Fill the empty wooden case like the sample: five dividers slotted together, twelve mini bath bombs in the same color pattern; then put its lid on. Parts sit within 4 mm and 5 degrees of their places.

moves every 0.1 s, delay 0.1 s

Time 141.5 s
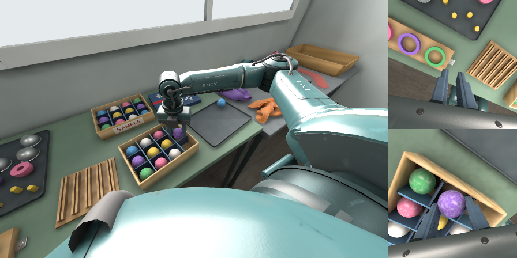C548 R485602334500600500600500492043e559543340 L376561259500600500566500575015e374527187 E471548

hold
R501501500500500500504
hold
hold
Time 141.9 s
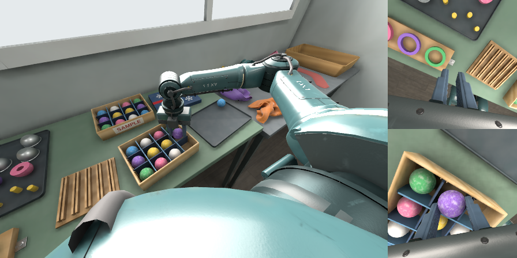C548 R485602334500600501600500492047e559543340 L376561259500600500566500575015e374527187 E471548

hold
hold
hold
hold
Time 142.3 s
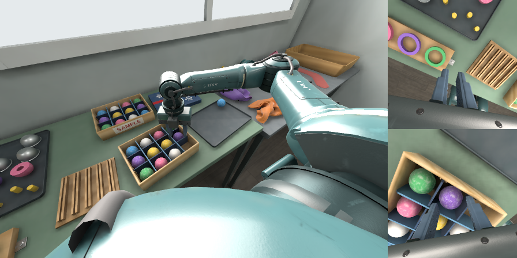C548 R485602334500600500600501492047e559543340 L376561259500600500566500575015e374527187 E471548

hold
R500495500
R499488500
R499481500
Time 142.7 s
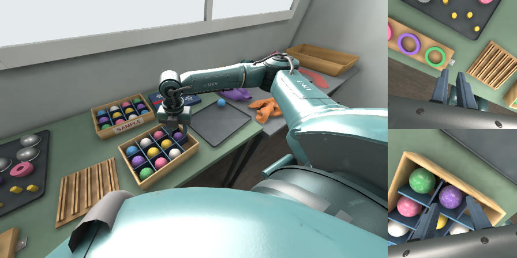C548 R485600334500600500600500492047e559542340 L376561259500600500566500575015e374527187 E471548

R502478503500500500504
R515485518
R529496534
R538502545
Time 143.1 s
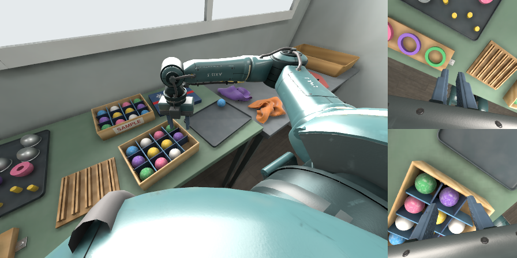C548 R491594341500600501600500492051e566539339 L376561259500600500566500575015e374527187 E471548

R540503547499500500500
R540503547
R540503546e522497492
R541502547
